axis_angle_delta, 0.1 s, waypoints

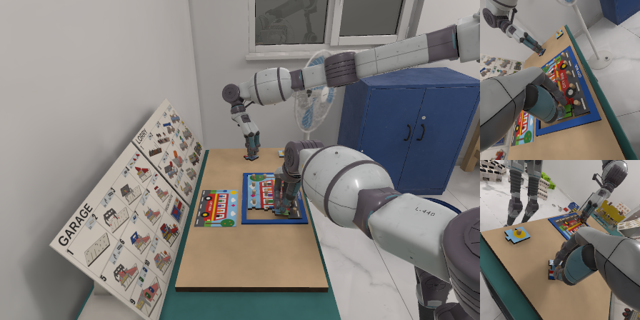R 784 -363 853, -2 3 -100, -51 86 4, 7, tips 22 42 153, 33 70 154, 9 71 155. L 640 5 860, 14 13 -98, -33 94 8, 0, tips 21 -47 153, 33 -69 155, 9 -67 154. Base. Camera 648 749 1451, 14 -86 -50, -99 -15 -3

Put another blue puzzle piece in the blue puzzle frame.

right position: 0.0 0.0 -0.3; rotation: -0.31 -0.85 -0.41 0.4; gripper: 0.0; thumb: 0.0 0.4 0.0; index: 0.0 -0.4 0.0; middle: 0.0 -0.6 0.0
left position: -0.2 -0.2 -0.1; rotation: -0.69 -0.01 0.72 0.7; gripper: 0.0; thumb: 0.0 -0.6 -0.2; index: -0.1 0.4 -0.1; middle: 0.0 0.2 -0.1
base: 0.0 0.0 0.0
